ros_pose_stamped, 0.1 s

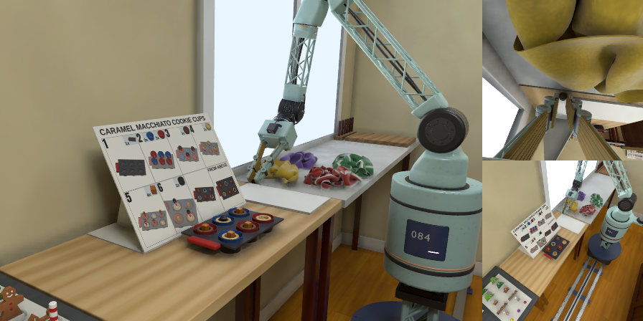R 277 -556 29, 76 -3 -64, 3 100 0, 18. Base. Camera 1518 131 397, -84 -50 -21, -52 85 2
pose: {position: {x: 0.2767, y: -0.5561, z: 0.0294}, orientation: {x: 0.014, y: 0.906, z: -0.008, w: 0.422}}
gripper: {position: 0.0178}
base: {forward: 0.0000, left: 0.0000, turn_left: 0.000}

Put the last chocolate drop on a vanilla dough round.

pose: {position: {x: 0.2802, y: -0.5547, z: 0.0385}, orientation: {x: 0.015, y: 0.916, z: -0.008, w: 0.401}}
gripper: {position: 0.0081}
base: {forward: 0.0002, left: 0.0000, turn_left: 0.000}
